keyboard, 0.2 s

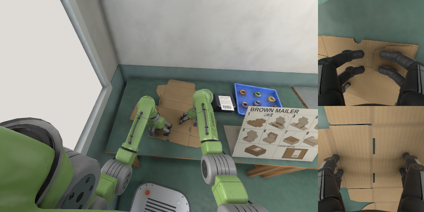R 209 732 406, 0 100 0, -97 0 26, 126, tips 18 -74 147, 18 74 147, -18 74 146, -18 -74 146. L 22 726 342, 32 94 -10, -91 33 25, 28, tips 18 24 132, 18 -20 131, -18 -20 131, -18 23 131. Base. Camera 1526, 0 80 59, 100 0 0

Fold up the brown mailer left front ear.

R> x9 middle 0 0 1 L> a20 r19 s10 k2 e1 j1 z3 ring 0 -1 -1
